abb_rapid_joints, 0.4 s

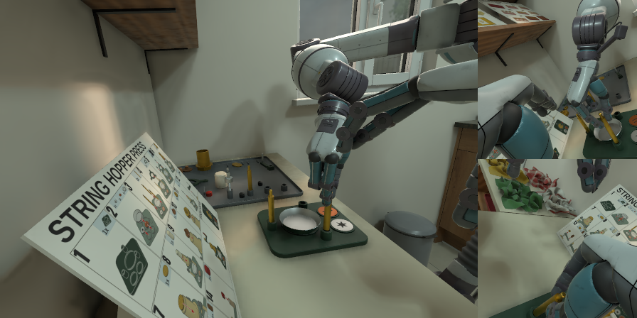R joints 105 40 -107 125 48 -50 53, 554 28 120, 0 0 -100, 67 74 0, 2, tips 21 41 153, 25 70 155, 9 56 79. L joints -21 110 16 133 44 2 40, 536 192 234, 26 -36 -90, -51 73 -45, 119, tips 21 14 152, 30 -130 154, 6 -130 154. Torso joints 519. Base. Camera 742 435 344, -1 -95 -30, -100 4 -7
T_ROB_R: MoveAbsJ [105.4,40.4,-106.9,124.9,48.2,-49.6,52.8], vmax, fine, tool0;
T_ROB_R: g_MoveTo 1.8;
T_ROB_R: Set_thumb [21.4,40.6,153.0];
T_ROB_R: Set_index [24.5,69.9,154.9];
T_ROB_R: Set_middle [8.8,55.7,79.1];
T_ROB_L: MoveAbsJ [-21.0,109.9,15.6,132.7,44.0,2.3,40.2], vmax, fine, tool0;
T_ROB_L: g_MoveTo 119.0;
T_ROB_L: Set_thumb [21.4,13.6,151.9];
T_ROB_L: Set_index [29.9,-129.7,153.6];
T_ROB_L: Set_middle [5.8,-130.3,154.4];
Set_torso [518.6];
Set_base [0.0,0.0,0.0];

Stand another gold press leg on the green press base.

T_ROB_R: MoveAbsJ [104.8,40.2,-107.1,124.6,47.8,-49.5,52.8], vmax, fine, tool0;
T_ROB_R: g_MoveTo 0.0;
T_ROB_R: Set_thumb [22.9,49.9,150.5];
T_ROB_R: Set_index [26.3,60.2,151.9];
T_ROB_R: Set_middle [8.8,54.9,79.6];
T_ROB_L: Set_thumb [21.3,13.5,151.9];
T_ROB_L: Set_index [30.0,-129.6,153.6];
T_ROB_L: Set_middle [5.8,-130.1,154.5];
Set_base [0.1,0.1,0.0];
